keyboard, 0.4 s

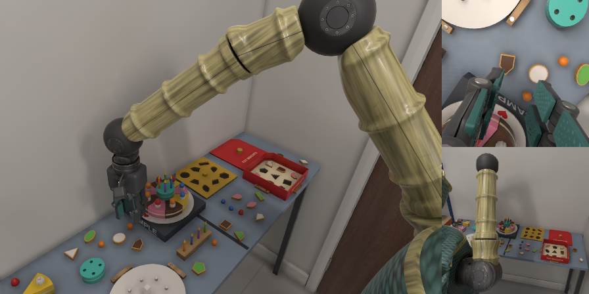R -183 588 574, 1 100 0, -96 1 27, 36. Base. Camera 714, 5 53 84, 100 -10 0

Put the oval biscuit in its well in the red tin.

> a91 f35 s15 q2
